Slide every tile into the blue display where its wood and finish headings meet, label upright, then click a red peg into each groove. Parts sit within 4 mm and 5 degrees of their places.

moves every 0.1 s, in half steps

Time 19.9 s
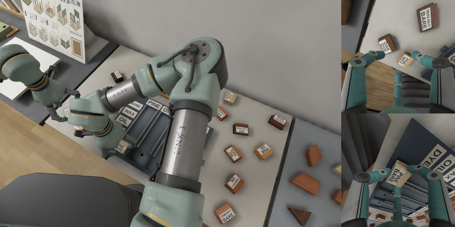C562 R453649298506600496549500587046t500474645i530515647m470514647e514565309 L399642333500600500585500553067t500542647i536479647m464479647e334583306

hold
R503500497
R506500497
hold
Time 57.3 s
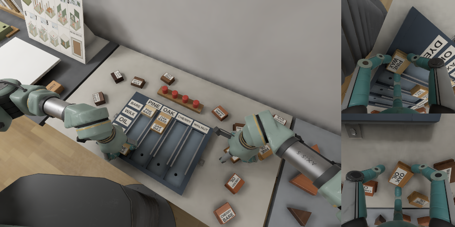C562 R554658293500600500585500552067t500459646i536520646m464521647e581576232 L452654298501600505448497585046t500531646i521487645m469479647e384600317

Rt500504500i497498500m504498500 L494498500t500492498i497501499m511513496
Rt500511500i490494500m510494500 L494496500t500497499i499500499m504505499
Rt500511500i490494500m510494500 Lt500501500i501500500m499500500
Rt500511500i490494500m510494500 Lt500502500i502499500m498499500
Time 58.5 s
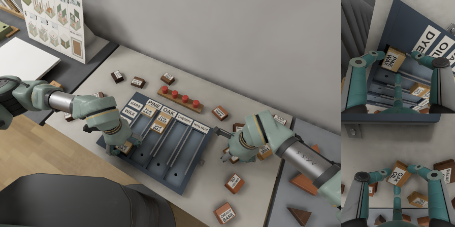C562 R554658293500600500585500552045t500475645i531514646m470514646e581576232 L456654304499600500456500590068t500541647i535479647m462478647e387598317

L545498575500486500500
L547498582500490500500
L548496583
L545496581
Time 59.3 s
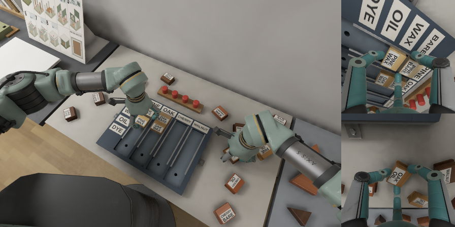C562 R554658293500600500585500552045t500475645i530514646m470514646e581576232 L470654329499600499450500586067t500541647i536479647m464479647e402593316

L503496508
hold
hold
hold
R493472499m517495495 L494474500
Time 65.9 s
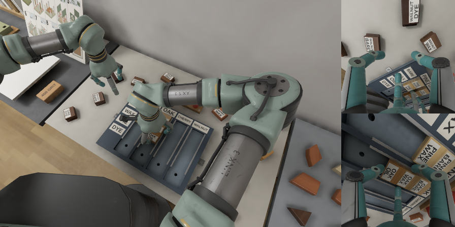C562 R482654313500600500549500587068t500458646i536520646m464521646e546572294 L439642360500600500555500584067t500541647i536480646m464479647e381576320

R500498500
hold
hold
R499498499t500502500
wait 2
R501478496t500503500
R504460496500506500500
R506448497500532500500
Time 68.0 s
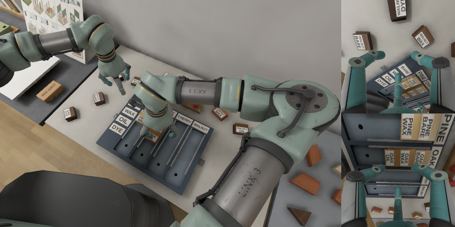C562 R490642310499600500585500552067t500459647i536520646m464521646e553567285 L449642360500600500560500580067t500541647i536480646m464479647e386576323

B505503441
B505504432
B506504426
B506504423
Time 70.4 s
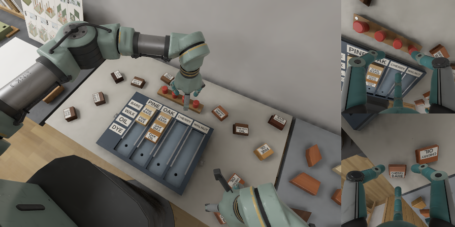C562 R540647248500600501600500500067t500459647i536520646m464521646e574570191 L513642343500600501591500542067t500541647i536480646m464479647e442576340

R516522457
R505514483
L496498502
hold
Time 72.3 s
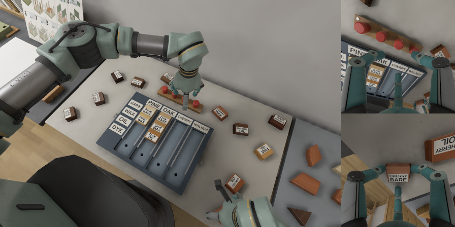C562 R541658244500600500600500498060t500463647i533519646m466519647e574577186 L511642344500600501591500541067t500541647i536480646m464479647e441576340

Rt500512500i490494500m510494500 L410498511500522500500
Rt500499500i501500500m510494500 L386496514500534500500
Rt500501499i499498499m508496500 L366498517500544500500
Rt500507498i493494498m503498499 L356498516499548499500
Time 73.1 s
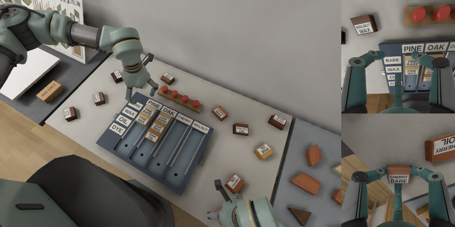C562 R541658244500600500600500498045t500468646i529521647m480511644e573577186 L466642350501600501600500491067t500541647i536480646m464479647e399572353

R494474500m506497498 L352498518499550501500
R486452506500504500500i487486495 L351498516499550501500
R461432524500520497500 L353498516499550501500
R433430542500538497500 L353500516499550501500
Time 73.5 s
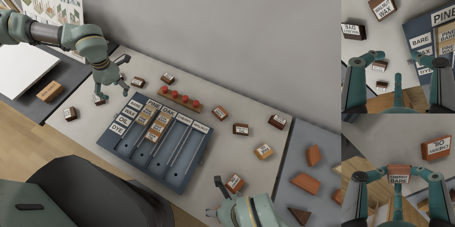C562 R538650247500600500600500491045t500468646i529521647m480512644e574574187 L440642353500600500592500461067t500541647i536480646m464479647e373570350

R403448560498554496500e502482641 L359508516500548500500
R385472573498562496500i488485495m506498498 L370518516500544500500
R374490579498566496500 L401532512500532500500
R371496579498568496500 L435540508499518501500
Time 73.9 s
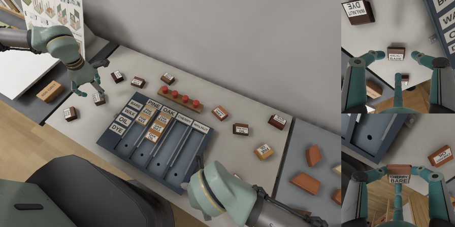C562 R521645258503600499592497461045t500468646i529520647m480512644e573573215 L420645355501600500581500441067t500541647i536480646m464479647e352571342

R372498578501568496500 L468532502499508501500
R374500576501568496500 L489516500
R376502573503566494500 L499504499
R383504569503562494500
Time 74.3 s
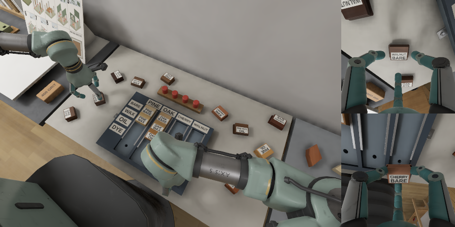C562 R499646272505600497568494427045t500468646i530520647m480512644e560580247 L416649356500600500579499438067t500541647i536480646m464479647e349573341

R406512554503546497500i488484494
R433520539501528499500
R464520521 L501496496
hold
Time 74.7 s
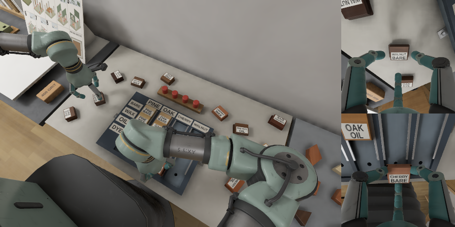C562 R485649280506600496551493414045t500467647i530519647m481512644e548585262 L416650356500600500579500438067t500541647i536480646m464479647e349573341

R497504500
hold
hold
hold
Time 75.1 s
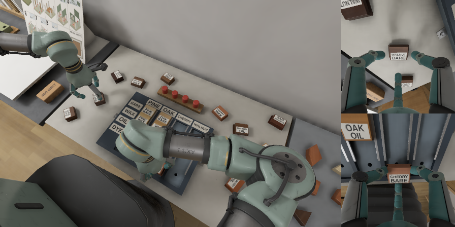C562 R484649281506600496551494414045t500467647i531519647m481512644e547586262 L416649356500600500579500438067t500541647i536480646m464479647e349573341

hold
hold
R503496494 L501496496
Rm504498498 L504496496
R503498494
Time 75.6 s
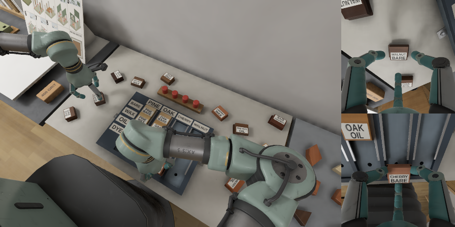C562 R485649280506600496551494414045t500467647i531519647m481512644e548586262 L416649356500600500579500438067t500541647i536480646m464479647e349573341

R503498497500502500500
hold
hold
Rm503498499
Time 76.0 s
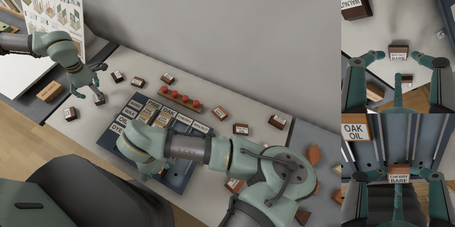C562 R485649280506600496550493414045t500467647i531519647m481512644e548586262 L416649356500600500579500438067t500541647i536480646m464479647e350573341

R497502497503500497500 L501506496
R496510499507500496500 L501522496
R496516499507500496500 L501536496
R497518500 L500540497
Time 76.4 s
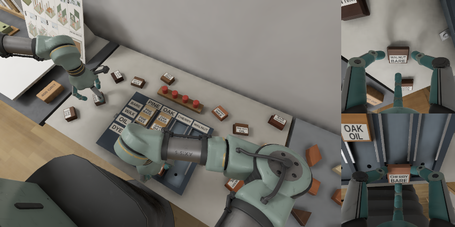C562 R484651281508600499550495414045t500467647i530519647m481512644e547586263 L417654356500600500579500438067t500541647i536480646m464479647e350574342

R499514499 L500534497
R497508500501502499500 L500522497
R494504500 L501512496
R492500500
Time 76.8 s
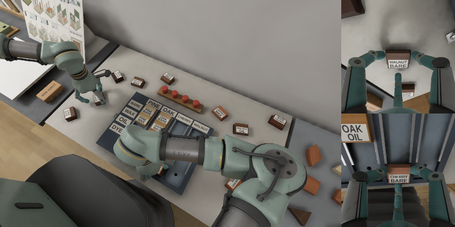C562 R484653281509600499549495413045t500467647i530519647m481512644e546588264 L417658356500600500579500438067t500541647i536480646m464479647e351576342

R494500500502500504500
R499502499504498507500
R500504497506498511500t500513496i486484494m502498499
R500504497506500508500
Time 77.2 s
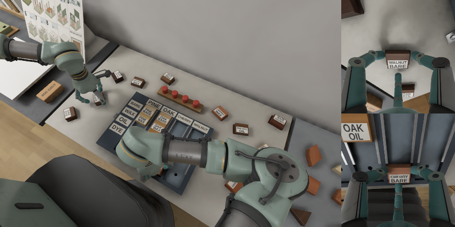C562 R483654281505600501550499413045t500468646i531520647m481513644e547589262 L417658355500600500579500438067t500541647i536480646m464479647e351577342

R500502497504500507500
hold
hold
hold
Rt500509498i488490496m501498500 Lt500496500i497501501m504502500
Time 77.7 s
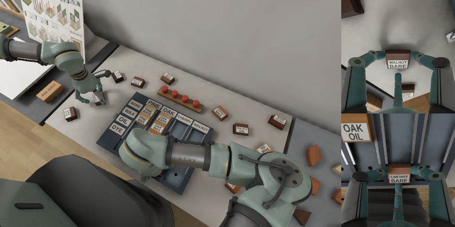C562 R484654281503600503550501413045t500468646i531520647m481513644e549591260 L417658356500600500579500438067t500541647i536480646m464479647e351577342

Rt500503499i496496499m500499500 Lt500488500i490505501m511506500
Rt500499500i501500500m499500500 Lt500488500
Rt500498500i502500500m498501500 Lt500488500i489506500m511506500
R500496500t500496500i503501500m497502500 Lt500498499i498503499m505503500
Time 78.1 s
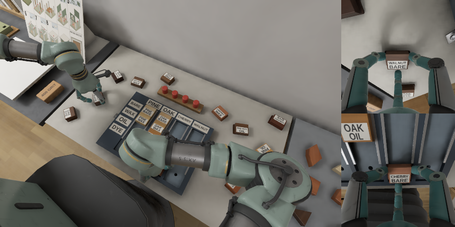C562 R483654281503600503550501413048t500467647i533522647m480513645e549591260 L417658356500600500579500438051t500533648i531480648m474485647e351577342

R501496501500502500500t500495500i503501500m496503500 L500498497501498501500t500495498i493507497m504502498
R507496504497508503500t500492500i507502500m488506501 Lt500490496i487511494m507504496
R514498505495514506500t500495500m488506502 Lt500487496i484513494m510506495
R520498513495514506500t500497500i503500500m490505502 L500496497500500500500t500487496i486513494
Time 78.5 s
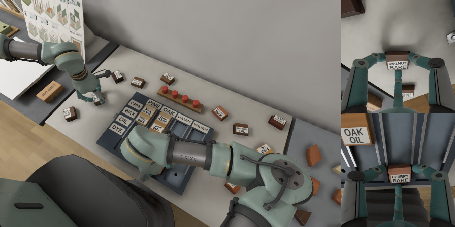C562 R484654282502600501546500411064t500459647i538523647m470518646e549591259 L417658356500600500579500439045t500533647i529480647m479488645e351577342

R523498525i499498500m494503501 Lm506504497
R527498542500498500500i497497500 Li487514495
R534498554500490500500i497497500
R539498564500488500500
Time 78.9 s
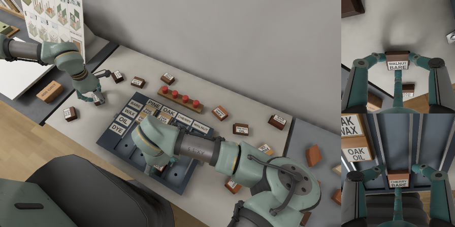C562 R489654289500600500546500411067t500459647i537521647m464521647e551590258 L417658356500600500579500439045t500533647i529480647m480489644e351577342

R545498569501488501500
R545498572 Li488515495m506502498
R546498574
R543498574
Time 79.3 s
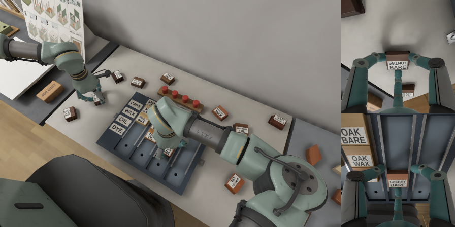C562 R496654300500600500550500413066t500459647i535520647m464521647e551587258 L417658356500600500579500439045t500533647i529480647m480488644e351577342

R543498574i501500500
R542498572
R542498569i501501500
R536498558 Li488516494m505503498
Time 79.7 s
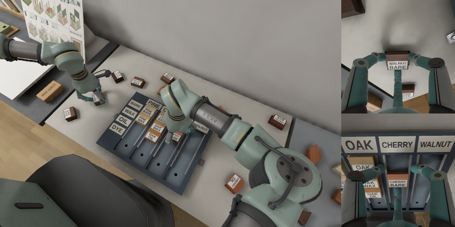C562 R503654313500600500550500413066t500459647i535520647m464521647e549585261 L417658356500600500579500439045t500533647i529480647m480488644e351577342

R530498547
R521498530i501500500
R512498517
R506498505i502500500
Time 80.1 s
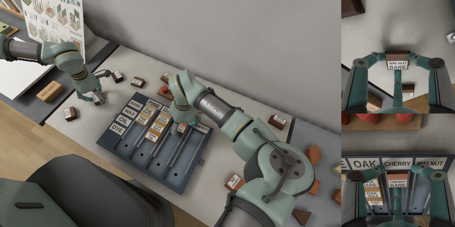C562 R508654322500600500550500413066t500459647i535521647m464521647e546584264 L417658356500600500579500439045t500533647i530481647m481488644e351577342

hold
hold
hold
R504474496i499500500m501499500 L503474494
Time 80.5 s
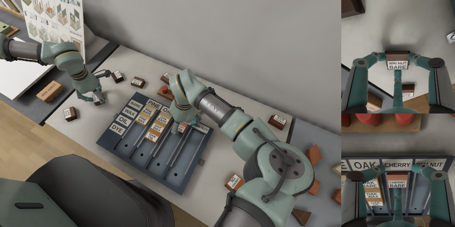C562 R508654322500600500550500414068t500459647i537521646m463521647e546584264 L417658356500600500579500439045t500533647i530481647m481488644e351577342

R514450494 L511450488i488516494m503503499
R545430484500506500500e525460479 L530428468500494500500
R578432472500512500500e541460459 L555426444500488500500
R613452461500518500500 L579446418499482499500
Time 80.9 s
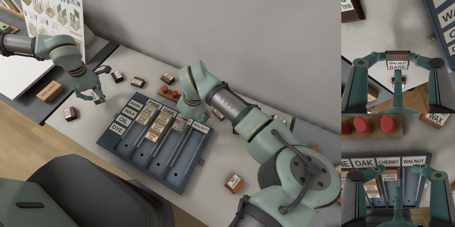C562 R517644320500600500546500411067t500459647i536521646m464521647e551578260 L422647350500600500582500442045t500533647i530481647m480488644e353574343

R633472455500520500500 L597468402499478499500
R643492453500522500500 L603490393497476497500
R644498454500522500500 L606498393497474497500
R644498454500522500500 L603498393497474497500e634516532
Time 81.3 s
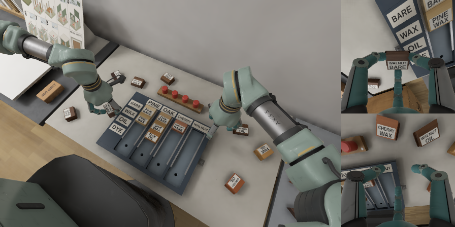C562 R542642312500600500534500406067t500459647i536521646m464521647e561575246 L441645332501600499589498455045t500533647i530481647m480488644e370574350

R643496453499522499500 L604498392497474497500e648516526
R644496451499522499500 L604496392500476497500
R643496453500522500500 L605498390498474496500
R640498453500522500500 L604498392497474497500
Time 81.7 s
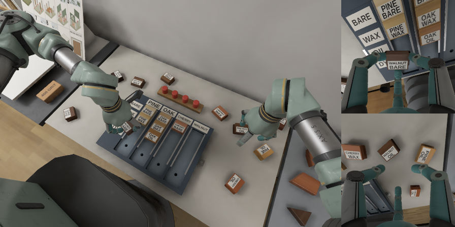C562 R568642305499600500521500402067t500459647i536521646m464521647e567574235 L459645313503600499595497469045t500533647i530481647m480488644e397576353

R632498456501520499500 L604498392497474497500
R608498464500514497500 L603498393497474497500i488516494m502502499
R581496472500508497500 L603498393497476497500
R546496483 L603498393497476497500
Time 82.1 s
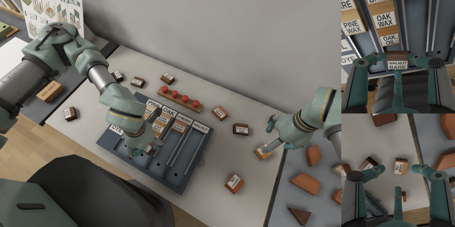C562 R587642299500600500513500401067t500459647i536521646m464521647e569574230 L478645294504600498599496484045t500533647i530481647m480488644e425581348

L601498395497476497500
L599500398497476497500
R496496499500502500500 L590504404497478497500
L572512423497484497500
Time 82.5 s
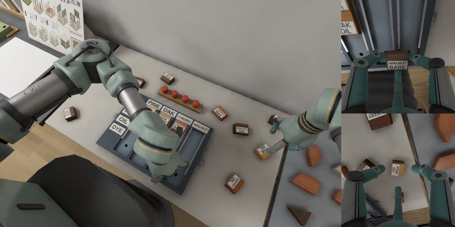C562 R588642298500600500513500401067t500459647i536521646m464521647e569574230 L494646279505600497600495497045t500533647i530481647m480488644e448585335

L552518445
L527518471500496497500
L509512487
hold
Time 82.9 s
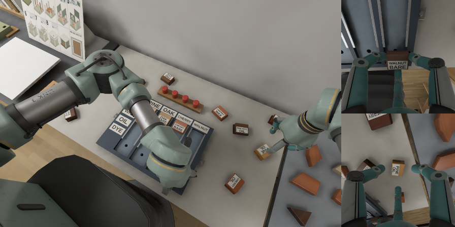C562 R588642298500600500512500401067t500459647i536521646m464521647e569574230 L501649271506600497600494501045t500533647i530481647m480488644e455588329

hold
hold
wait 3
R494496500 L493498502
Lt500486495m501502499
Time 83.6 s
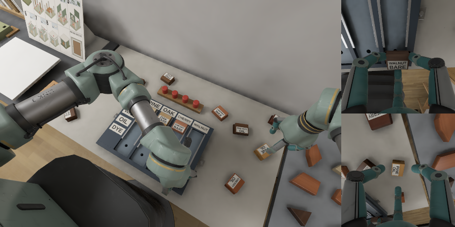C562 R588642298500600500512500401067t500459647i536521646m464521647e569574230 L501649271506600497600494501045t500533647i530481647m480488644e455588329

hold
hold
hold
R496498499 L496506499500502500500
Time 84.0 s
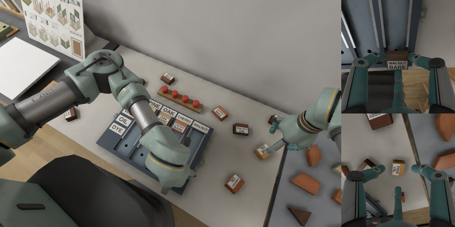C562 R588642298500600500512500401067t500459647i536521646m464521647e569574230 L501649271506600497600494501045t500533647i530481647m480488644e455588329

L493514499
L492520500
L494516500499502499500
L493510502
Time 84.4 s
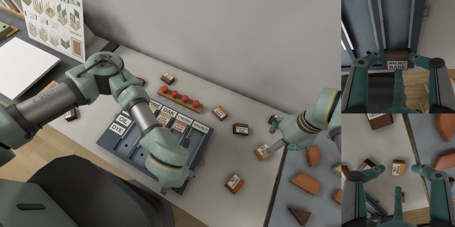C562 R588642298500600500512500401067t500459647i536521646m464521647e569574230 L500653272506600496600494500045t500533647i530481647m480489644e454591329

L493504502
L490500505501500501500
L490500505
L492502503504500507500m501500500
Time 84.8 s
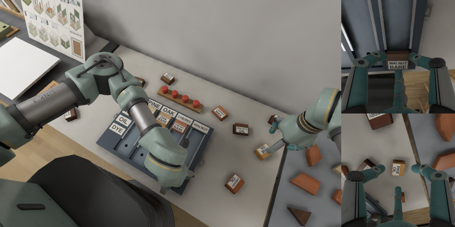C562 R588642298500600500512500401067t500459647i536521646m464521647e569574230 L500653272506600496600494500045t500534647i530482647m480489644e454591330

L493504502505500510500
L494506500506500511500
L494506500
L493504502503498506500
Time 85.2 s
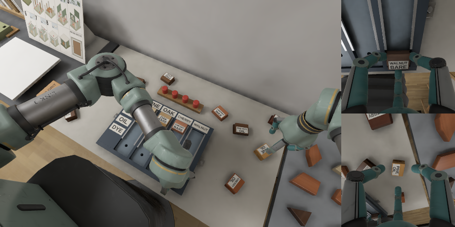C562 R588642298500600500512500401067t500459647i536521646m464521647e569574230 L500654272501600499600499499046t500535647i530483646m479489644e456590328

hold
hold
hold
Lt500492498i494507498
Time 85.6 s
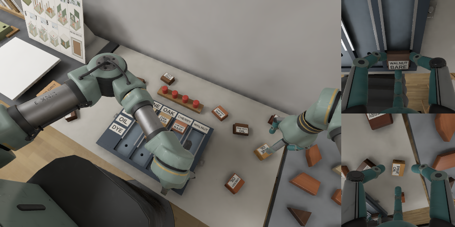C562 R588642298500600500512500401067t500459647i536521646m464521647e569574230 L500654272501600499600499499046t500535647i530483646m479489644e456590328

L493498502t500499500i499500500m500500501
Lt500501500i501499500m499499500
Lt500502500i503498500m497498500
L494498503t500502500i504498500m496498500
